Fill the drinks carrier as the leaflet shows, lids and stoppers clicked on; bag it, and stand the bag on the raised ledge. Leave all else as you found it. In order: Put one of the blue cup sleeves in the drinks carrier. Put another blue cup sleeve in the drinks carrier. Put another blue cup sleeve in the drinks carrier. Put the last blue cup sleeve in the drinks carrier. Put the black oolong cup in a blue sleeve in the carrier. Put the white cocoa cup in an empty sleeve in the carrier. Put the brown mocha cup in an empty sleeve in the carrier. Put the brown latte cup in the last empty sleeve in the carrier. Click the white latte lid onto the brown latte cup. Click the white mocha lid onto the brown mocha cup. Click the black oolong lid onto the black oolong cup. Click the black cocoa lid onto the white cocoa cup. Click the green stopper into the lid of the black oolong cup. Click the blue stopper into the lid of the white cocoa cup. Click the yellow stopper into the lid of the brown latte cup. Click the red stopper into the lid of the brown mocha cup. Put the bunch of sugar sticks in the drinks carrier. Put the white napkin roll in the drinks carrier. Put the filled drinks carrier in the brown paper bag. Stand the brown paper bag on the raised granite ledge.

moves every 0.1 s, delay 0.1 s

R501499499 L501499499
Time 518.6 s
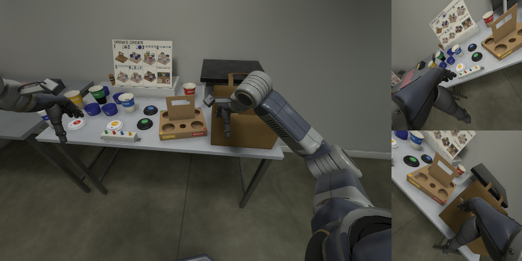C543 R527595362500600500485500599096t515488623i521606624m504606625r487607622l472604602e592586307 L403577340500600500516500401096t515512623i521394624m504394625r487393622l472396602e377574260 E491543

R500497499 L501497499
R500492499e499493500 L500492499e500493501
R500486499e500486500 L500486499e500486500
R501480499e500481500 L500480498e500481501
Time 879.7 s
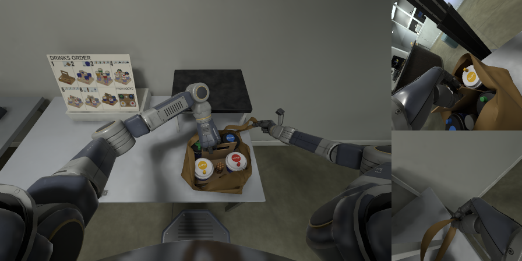C556 R586673378434560545572534560000t517543625i524551625m506544624r490543556l478542551e612583281 L514641325522597503486500599000t514462624i525449625m506449625r490457556l478458551e439596309 E500556

R506500503
R506500503
R506500503
R506500503
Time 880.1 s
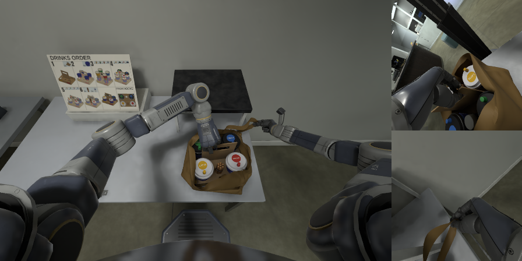C556 R587673380434560545572534560000t517543625i524551625m506544624r490543556l478542551e611582283 L514641325522597503486500599000t514462624i525449625m506449625r490457556l478458551e439596309 E500556

R507500503
R507500504
R507499504
R507500503 Lt507462479m498518488
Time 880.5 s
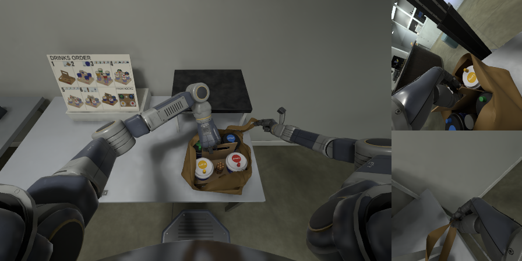C556 R589674381434560545572534560000t517543625i524551625m506544624r490543556l478542551e610582286 L514641325522597503486500599000t514461624i525449625m506449625r490457556l478458551e439596309 E500556

R506500503
R506500504
R507500504
R508500504
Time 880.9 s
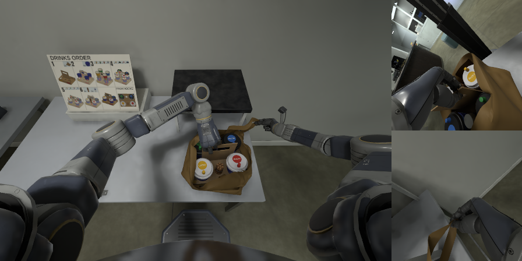C556 R591675383434560545572534560000t517543625i524550625m506544624r490543556l478542551e608582288 L514641325522597503486500599000t514462624i525450625m507449625r490457556l478458551e439596310 E500556

R507500504
R506499503
hold
hold
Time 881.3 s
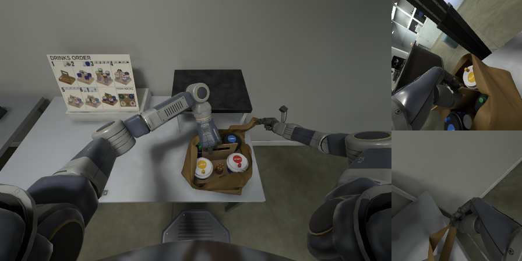C556 R593675384434560545572534560000t517543625i524551625m506544624r490543556l478542551e607582290 L514641325522597503486500599000t513461624i525450625m507449625r490457556l478458551e440596309 E500556

hold
hold
hold
L496506499
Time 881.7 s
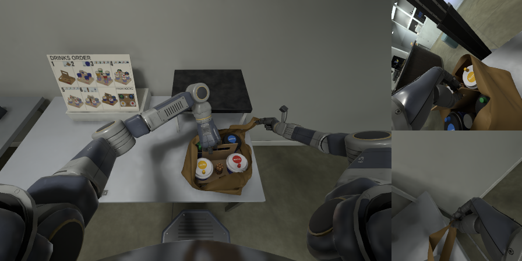C556 R593675384434560545572534560000t517543625i524551625m506544624r490543556l478542551e607581290 L514641325522597503486500599000t513461624i525450625m507449625r490457556l478458551e439596309 E500556

hold
hold
hold
hold
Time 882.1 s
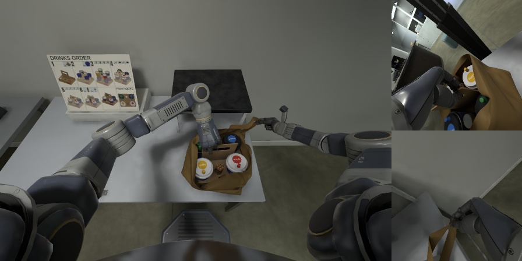C556 R593675384434560545572534560000t517543625i524551625m506544624r490543556l478542551e607581290 L514641325522597503486500599000t513461624i525450625m507449625r490457556l478458551e439596309 E500556

hold
hold
hold
hold
